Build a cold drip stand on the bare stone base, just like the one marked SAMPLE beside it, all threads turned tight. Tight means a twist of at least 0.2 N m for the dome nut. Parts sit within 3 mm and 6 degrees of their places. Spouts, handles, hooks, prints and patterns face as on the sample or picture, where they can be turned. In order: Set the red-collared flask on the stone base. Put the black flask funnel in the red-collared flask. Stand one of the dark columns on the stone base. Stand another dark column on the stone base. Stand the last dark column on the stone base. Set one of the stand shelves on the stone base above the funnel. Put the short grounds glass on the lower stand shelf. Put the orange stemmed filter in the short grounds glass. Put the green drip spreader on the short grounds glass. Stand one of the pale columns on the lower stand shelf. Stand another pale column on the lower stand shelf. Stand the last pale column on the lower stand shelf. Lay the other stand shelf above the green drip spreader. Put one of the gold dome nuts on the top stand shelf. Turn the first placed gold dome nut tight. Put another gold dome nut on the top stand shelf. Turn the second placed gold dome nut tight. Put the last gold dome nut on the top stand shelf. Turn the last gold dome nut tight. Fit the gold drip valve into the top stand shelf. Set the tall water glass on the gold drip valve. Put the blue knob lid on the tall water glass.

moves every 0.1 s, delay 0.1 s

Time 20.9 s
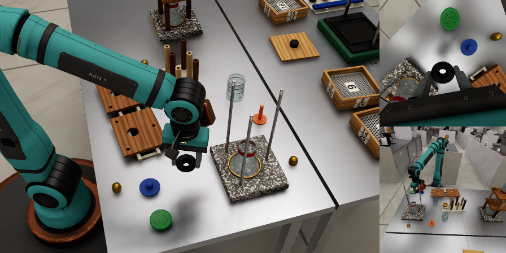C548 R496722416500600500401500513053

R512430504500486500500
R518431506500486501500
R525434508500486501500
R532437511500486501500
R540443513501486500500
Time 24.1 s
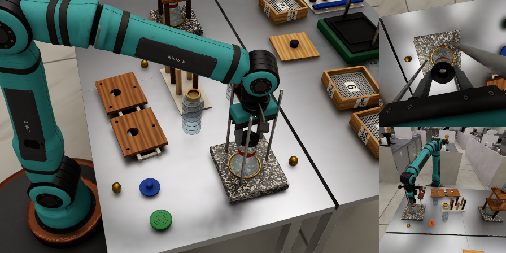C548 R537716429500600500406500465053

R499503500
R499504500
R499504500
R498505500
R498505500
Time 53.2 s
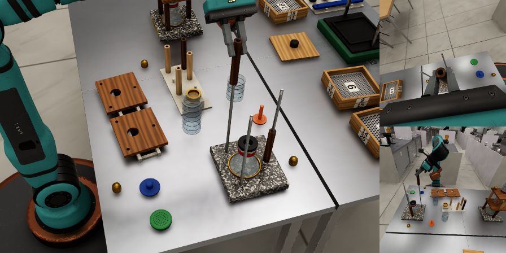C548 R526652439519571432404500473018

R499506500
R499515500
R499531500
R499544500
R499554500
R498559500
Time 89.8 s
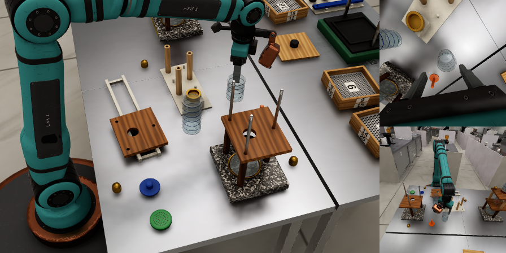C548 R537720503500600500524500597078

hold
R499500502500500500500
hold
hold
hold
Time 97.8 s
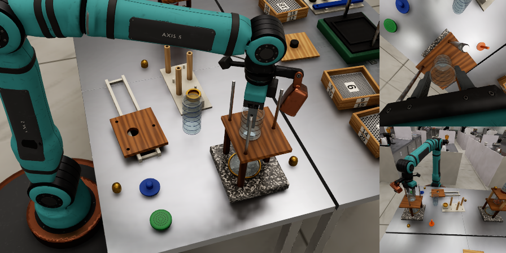C548 R537694429500600500525500597056

hold
hold
R499499500500500500513
hold
hold
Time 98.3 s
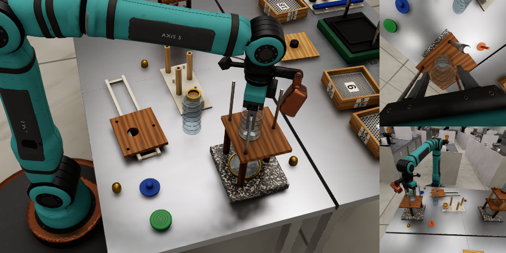C548 R537694429500600500525500597069

hold
R499495500
R499488500
R499475500
R498460500
R498450500
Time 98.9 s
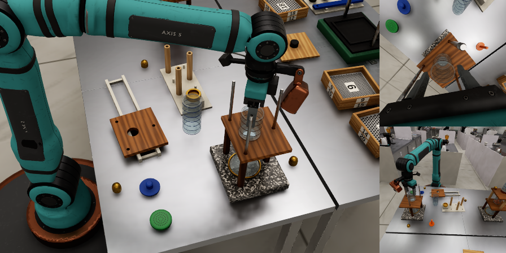C548 R537690429500600500525500597069

R498448500
R499456503
R501469508
R505487518500500500463
R509506529
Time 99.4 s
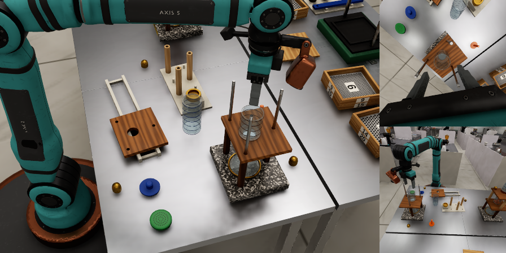C548 R538672431500600500525500597069

R512522540
R515534547
R516541551
R516544552
R515545552
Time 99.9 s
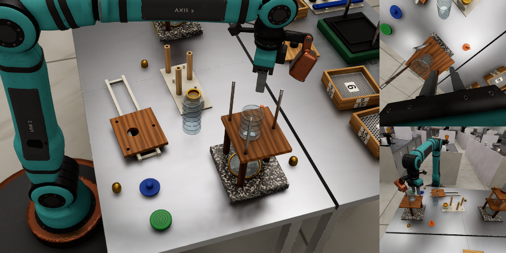C548 R544683448500600499525501597032

R515547551
R515548549
R515550548
R514551545
R513554541
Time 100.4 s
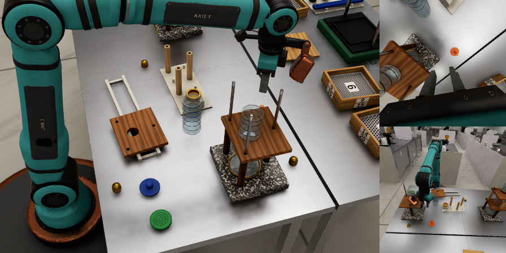C548 R551703468500600499525501597032

R510552535
R508548526
R504540518
R502530509
R500519504
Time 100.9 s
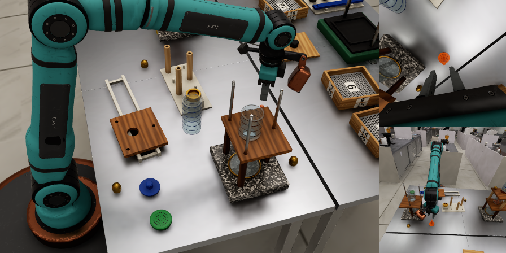C548 R555724480500600500525500597032

hold
hold
hold
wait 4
R499506501
R499513501
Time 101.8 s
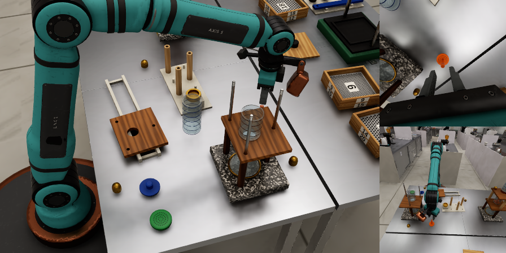C548 R555728480500600500525500597032

R499522501
R499525500501500500500
R498523500
R498517500
R498509500
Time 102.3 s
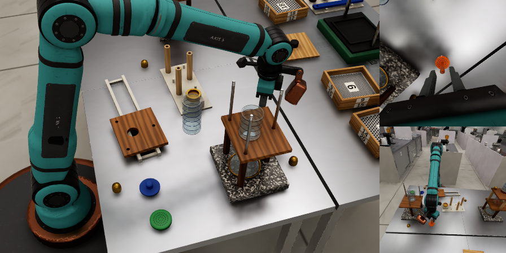C548 R555736481500600501525499597032

hold
R499500500
hold
hold
R499499500500500500468
hold
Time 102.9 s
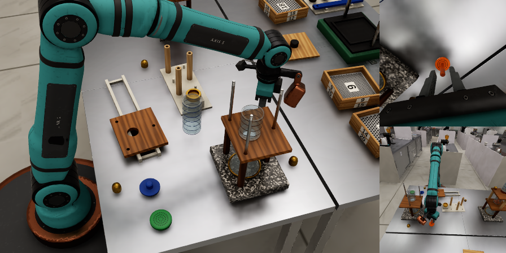C548 R555738481500600501525499597032

hold
hold
R499494500
R499487500
R499474499
R498458498
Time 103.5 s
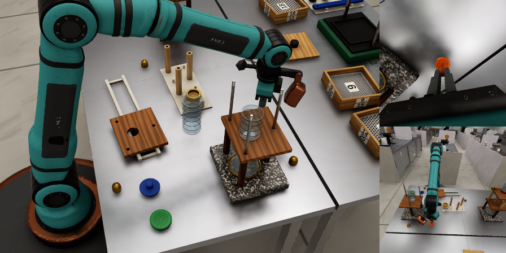C548 R555737481500600501525499597010

R497444495
R496434490
R494431485
R492430479
R490432474
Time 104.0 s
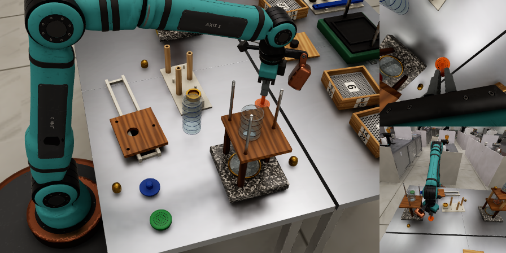C548 R554719479500600501525499597010

R488434469499500500500
R486437465
R485440461
R484442458
R483446454
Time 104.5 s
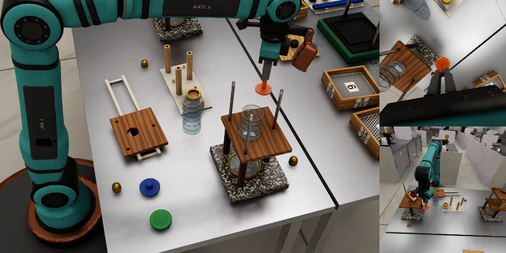C548 R550690465500600500525500597010

R483447452
R482449450
R482451450
R482454451
R483461455
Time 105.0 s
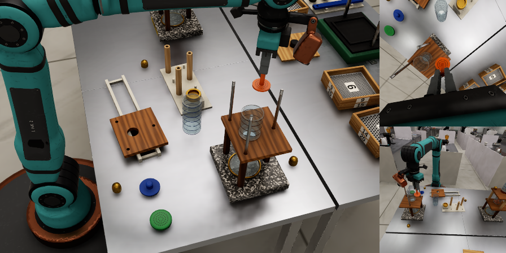C548 R543669446500600501525499597010

R485470461
R488485470
R492503481
R495521490
R497534496
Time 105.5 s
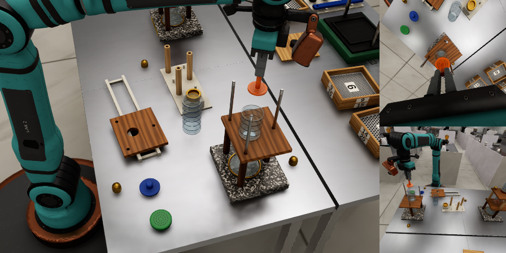C548 R538659430500600500525500597010

R498535499
R498530500
R499519500
hold
hold
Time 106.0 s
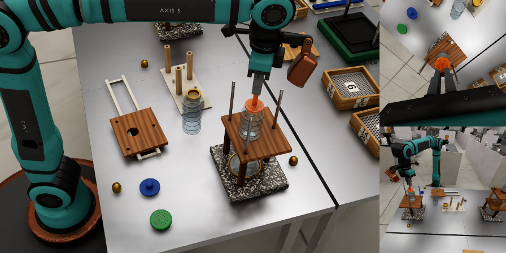C548 R538671429500600500525500597010

hold
R498499501
hold
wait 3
R498500500
R498502500
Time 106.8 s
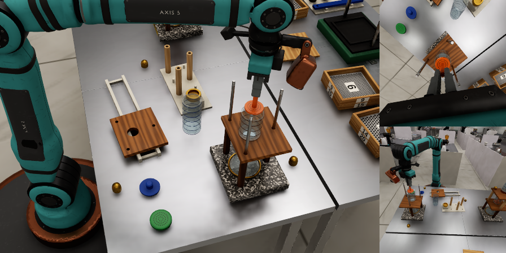C548 R538672430500600500525500597010

R498504500
R498505501
R499505501
R499505501
R499505500
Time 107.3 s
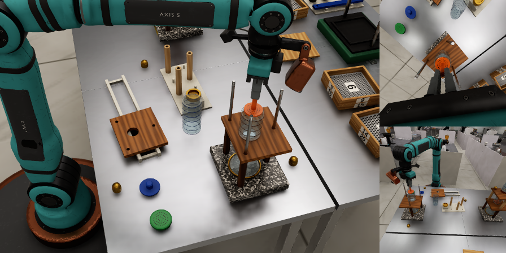C548 R537675430500600500525500597010

R498505500
R498505500
R498504500
hold
hold
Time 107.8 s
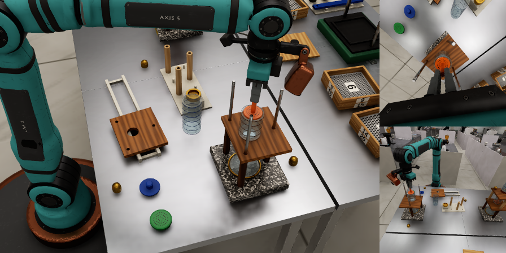C548 R537677430500600500525500597010

R499499500
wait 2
R498506500
R498515501
R498528501
R499536501
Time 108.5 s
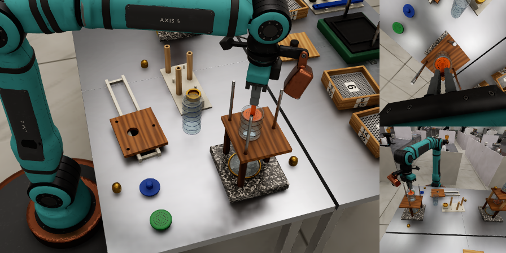C548 R537680430500600500525500597010

R499536500
R499530500
R498521500
R498514500
R498508500
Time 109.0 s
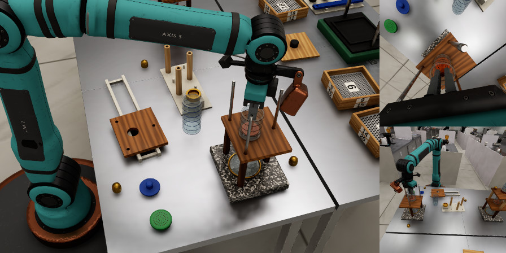C548 R537693430500600500525500597010

hold
hold
hold
R499499500500500500510
R499499500500500500509
hold
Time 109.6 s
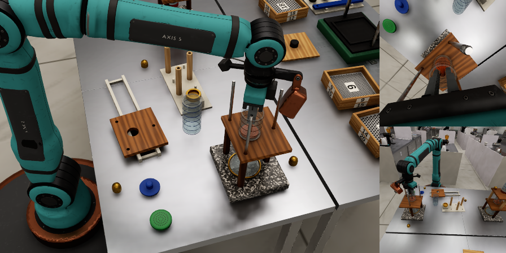C548 R537695430500600500525500597017

hold
R499495501
R499488501
R499474500
R498459500
R498447500
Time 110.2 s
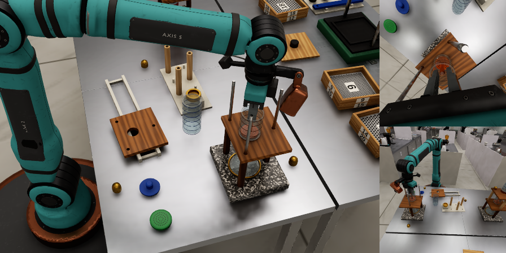C548 R537692430500600500525500597019

R498441500
R496445498500500500540
R491456495500500500540
R481475488500500500540
R470495480500500500524
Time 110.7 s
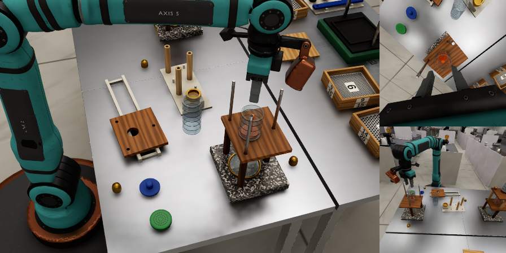C548 R537673429500600500525500597043

R462515473
R456529469
R454539468
R454544468
R455546469
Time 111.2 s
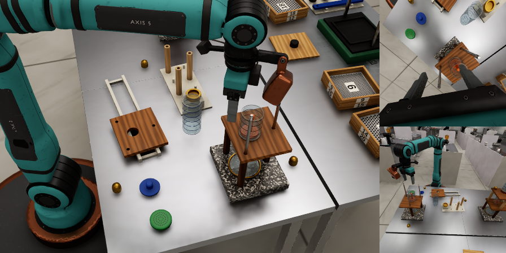C548 R522677419500600501525499597078

R456547470
R456548470
R456548470
R457549470
R457549470
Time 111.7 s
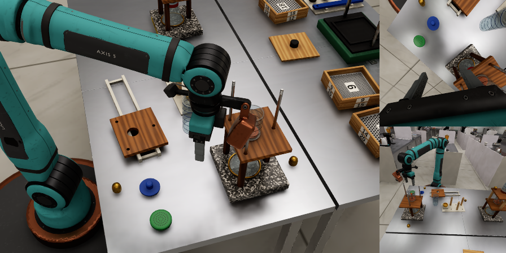C548 R505697406500600501525499597078

R459551470
R460552471
R462553473
R465555476
R470553480
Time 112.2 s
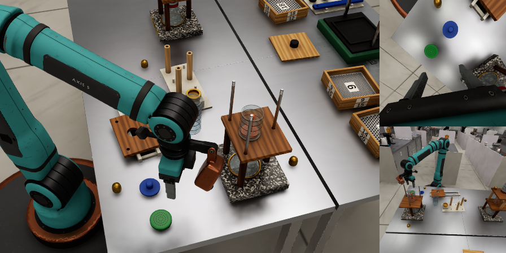C548 R488718394500600501525499597078

R476549484
R484540489
R490530494
R495519497
R498510499
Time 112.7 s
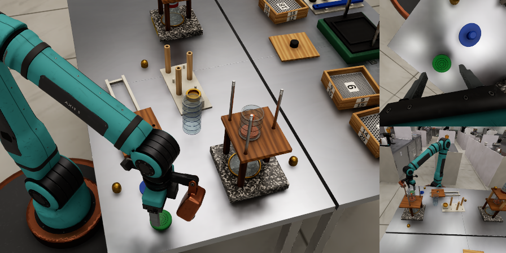C548 R479737388500600501525500597078

hold
hold
hold
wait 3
R499505500
R499511500500499499500
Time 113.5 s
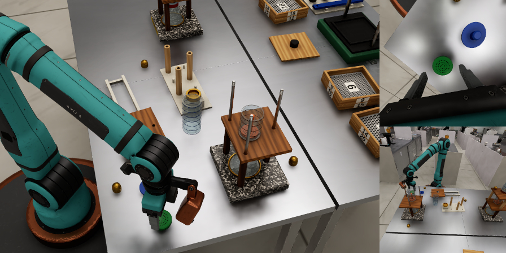C548 R479740388500600500525500597078

R499519500
R499522500
R499520500
R498515500
hold
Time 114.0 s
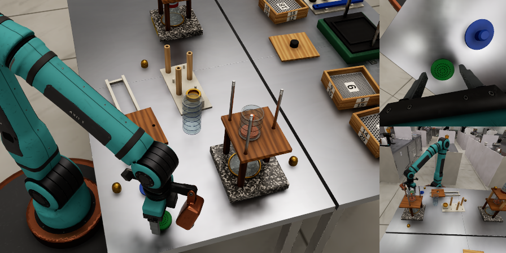C548 R479746388500600500524500597078

R499503500
hold
hold
hold
R499499500500500500469
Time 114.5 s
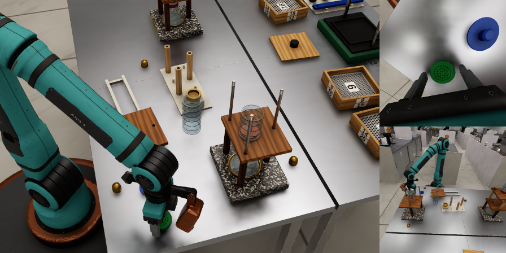C548 R479749388501600500524500597078

hold
hold
hold
R499498500
R499492500
R499483500
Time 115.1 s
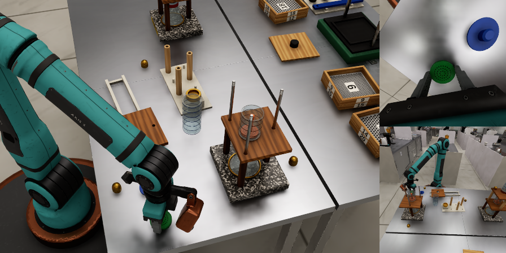C548 R479749388500600500524500597057

R499466500
R499452500
R499438500
R499432500
R501428502
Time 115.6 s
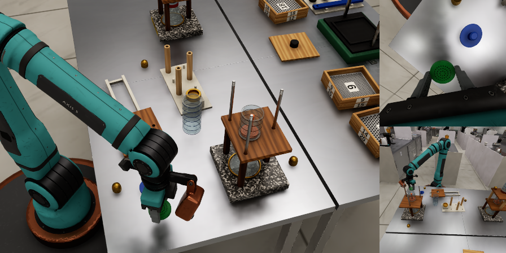C548 R479733388501600500524500597057

R504428504
R509429507
R514430510
R520433515
R526436519
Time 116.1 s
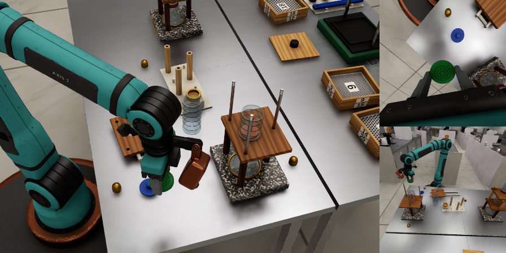C548 R482704390501600500524500597057

R532442524
R538447527
R543454532
R548460534
R551466537500501500500
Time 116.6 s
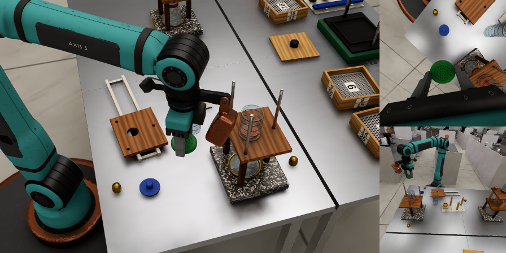C548 R497682401500600500524500597057

R553472538
R554476540
R555478540
R555480540
R553484539
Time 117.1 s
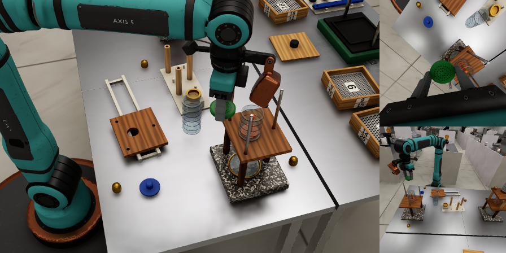C548 R519671417500600499525501597057

R547490535
R539497530
R526510520
R515522512
R506533505
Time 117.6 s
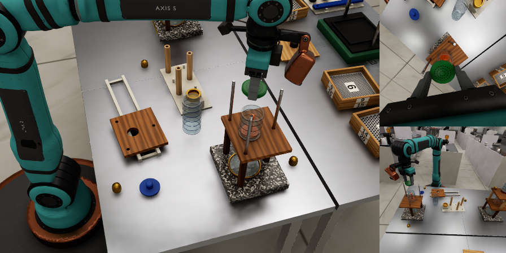C548 R536669429500600499525501597057

R501538502
R499534501
R498526500
R498514500
hold
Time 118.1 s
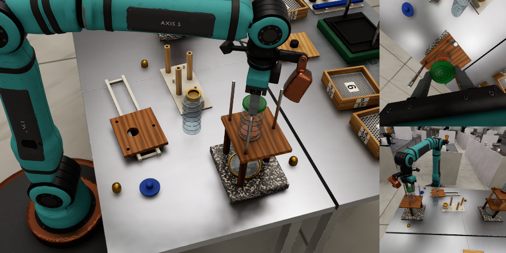C548 R538683430500600500525500597057

hold
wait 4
R499500500
R499501501
R499503501
R498504501
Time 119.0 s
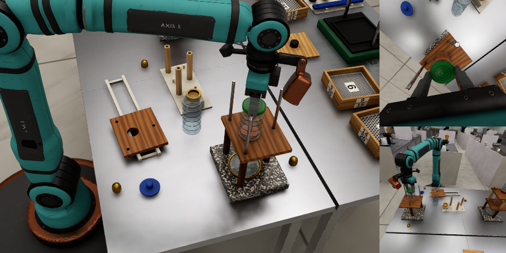C548 R538685430500600500525500597057

R498505500
R498505500
R499505500
R499505500
R499505500
